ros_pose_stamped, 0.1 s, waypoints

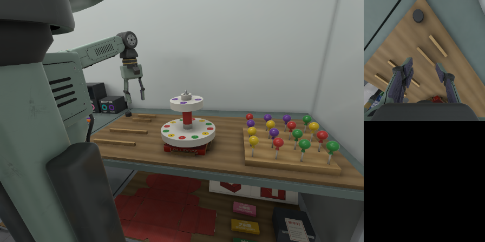R 796 76 134, -1 -1 -100, 63 -78 0, 54. Base. Camera 6 -255 335, 92 14 -38, 12 -99 -6
pose: {position: {x: 0.7963, y: 0.0759, z: 0.1337}, orientation: {x: 0.943, y: 0.334, z: -0.007, w: 0.002}}
gripper: {position: 0.0542}
base: {forward: 0.0000, left: 0.0000, turn_left: 0.000}

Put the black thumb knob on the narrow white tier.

pose: {position: {x: 0.8310, y: 0.1206, z: 0.1137}, orientation: {x: 0.914, y: 0.407, z: -0.001, w: -0.001}}
base: {forward: 0.0000, left: 0.0003, turn_left: 0.000}
